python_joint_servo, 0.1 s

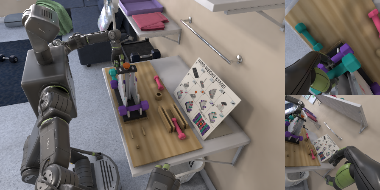R joints 132 93 -103 49 137 -106 -75, 326 -603 360, 30 36 -88, 55 69 47, 33, tips 15 23 124, 24 71 126, 6 71 126, -10 40 66, -21 39 60. L joints 42 65 -33 113 94 -96 130, 400 244 187, -1 -84 -55, 1 -55 84, 20, tips 15 -32 123, 24 -67 125, 6 -67 126, -10 -43 56, -22 -42 51. Torso joints 454. Base. Camera 194 -867 953, 22 72 -66, 96 -30 -1
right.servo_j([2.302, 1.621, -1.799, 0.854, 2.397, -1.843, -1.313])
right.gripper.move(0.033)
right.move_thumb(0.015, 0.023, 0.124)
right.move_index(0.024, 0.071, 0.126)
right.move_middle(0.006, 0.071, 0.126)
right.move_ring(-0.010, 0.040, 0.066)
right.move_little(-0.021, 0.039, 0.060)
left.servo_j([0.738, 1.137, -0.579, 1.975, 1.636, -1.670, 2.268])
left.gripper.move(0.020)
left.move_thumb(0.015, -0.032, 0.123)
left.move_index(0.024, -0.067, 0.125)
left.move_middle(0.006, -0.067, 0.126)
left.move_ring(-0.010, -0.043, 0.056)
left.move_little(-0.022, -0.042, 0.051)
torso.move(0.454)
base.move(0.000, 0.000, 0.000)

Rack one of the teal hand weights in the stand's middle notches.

right.servo_j([2.303, 1.623, -1.798, 0.856, 2.396, -1.844, -1.312])
right.move_thumb(0.014, 0.023, 0.124)
right.move_index(0.024, 0.072, 0.126)
right.move_little(-0.021, 0.039, 0.059)
left.servo_j([0.747, 1.104, -0.586, 1.998, 1.633, -1.664, 2.315])
left.gripper.move(0.006)
left.move_thumb(0.020, -0.068, 0.104)
left.move_index(0.021, -0.044, 0.116)
left.move_middle(0.005, -0.044, 0.115)
left.move_ring(-0.011, -0.043, 0.056)
left.move_little(-0.021, -0.041, 0.052)
